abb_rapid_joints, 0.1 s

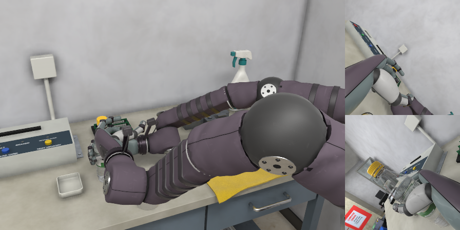R joints 10 81 11 41 99 39 -52, 871 12 111, 28 96 0, 96 -28 0, 7, tips 17 20 142, 21 46 136, 4 38 135, -12 43 134, -28 62 120. L joints 9 47 9 99 -71 -50 107, 738 9 252, 1 -100 -4, -100 -1 0, 36, tips 15 -5 140, 15 -78 141, 6 -35 80, -8 -32 70, -22 -32 62. Torso joints 532. Camera 330 684 682, 34 -82 -46, -92 -39 0
T_ROB_R: MoveAbsJ [9.7,81.2,11.4,40.5,98.6,38.5,-51.7], vmax, fine, tool0;
T_ROB_R: g_MoveTo 7.2;
T_ROB_R: Set_thumb [16.9,19.9,142.1];
T_ROB_R: Set_index [20.9,45.9,136.1];
T_ROB_R: Set_middle [4.3,38.3,134.9];
T_ROB_R: Set_ring [-11.9,43.5,133.8];
T_ROB_R: Set_little [-28.1,61.5,120.5];
T_ROB_L: MoveAbsJ [9.1,47.1,9.4,98.5,-70.6,-49.8,107.0], vmax, fine, tool0;
T_ROB_L: g_MoveTo 36.2;
T_ROB_L: Set_thumb [15.3,-5.5,139.7];
T_ROB_L: Set_index [15.4,-78.3,140.9];
T_ROB_L: Set_middle [6.5,-35.1,79.5];
T_ROB_L: Set_ring [-8.3,-31.9,69.8];
T_ROB_L: Set_little [-21.9,-31.6,62.3];
Set_torso [532.3];

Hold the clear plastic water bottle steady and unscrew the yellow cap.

T_ROB_R: MoveAbsJ [10.0,79.4,11.8,42.7,98.8,38.8,-52.7], vmax, fine, tool0;
T_ROB_R: g_MoveTo 0.0;
T_ROB_R: Set_thumb [16.0,33.2,140.8];
T_ROB_R: Set_index [19.3,33.8,130.8];
T_ROB_R: Set_middle [4.4,37.9,134.3];
T_ROB_R: Set_ring [-11.7,41.8,133.0];
T_ROB_R: Set_little [-27.9,61.7,120.1];
T_ROB_L: MoveAbsJ [9.1,47.1,9.4,98.6,-70.5,-49.8,107.0], vmax, fine, tool0;
T_ROB_L: g_MoveTo 36.1;
T_ROB_L: Set_thumb [15.3,-5.2,139.7];
T_ROB_L: Set_index [15.4,-78.5,141.0];
T_ROB_L: Set_middle [6.9,-35.1,79.4];
T_ROB_L: Set_ring [-8.3,-31.9,69.9];
T_ROB_L: Set_little [-21.9,-31.6,62.4];
